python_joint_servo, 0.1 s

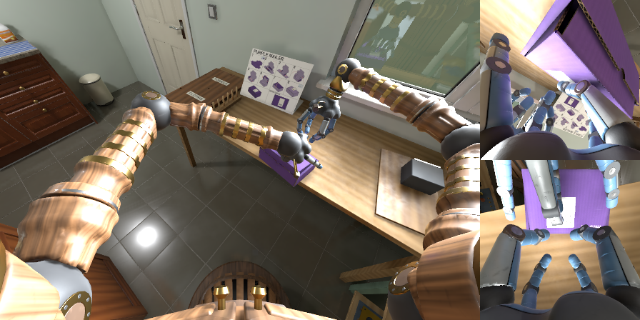R joints 51 83 -88 80 102 -95 34, 715 -329 977, -22 26 -94, 97 -5 -24, 63, tips 0 -41 179, 41 0 179, 0 42 179, -41 1 179. L joints 6 85 -105 105 37 -64 70, 656 -266 936, 55 -39 -74, -48 57 -67, 14, tips 0 6 178, 124 0 174, 0 -28 179, -116 0 177. Torso joints 323. Base. Head 0 52. Camera 113 -3 1560, 61 0 -79, 0 -100 0
right.servo_j([0.896, 1.446, -1.534, 1.398, 1.781, -1.654, 0.595])
right.gripper.move(0.063)
right.move_thumb(0.000, -0.041, 0.179)
right.move_index(0.041, 0.000, 0.179)
right.move_middle(0.000, 0.042, 0.179)
right.move_ring(-0.041, 0.001, 0.179)
left.servo_j([0.105, 1.476, -1.835, 1.827, 0.646, -1.111, 1.223])
left.gripper.move(0.014)
left.move_thumb(0.000, 0.006, 0.178)
left.move_index(0.124, 0.000, 0.174)
left.move_middle(0.000, -0.028, 0.179)
left.move_ring(-0.116, 0.000, 0.177)
torso.move(0.323)
base.move(0.000, 0.000, 0.000)
head.move(-0.001, 0.907)

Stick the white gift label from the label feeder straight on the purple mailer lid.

right.servo_j([0.896, 1.447, -1.533, 1.398, 1.783, -1.655, 0.596])
right.move_thumb(0.000, -0.041, 0.178)
right.move_middle(0.000, 0.041, 0.179)
right.move_ring(-0.041, 0.000, 0.179)
left.servo_j([0.096, 1.476, -1.844, 1.809, 0.644, -1.097, 1.225])
left.gripper.move(0.016)
left.move_thumb(0.000, 0.007, 0.179)
left.move_index(0.125, 0.000, 0.174)
torso.move(0.321)
base.move(0.000, 0.000, 0.001)
head.move(-0.003, 0.907)
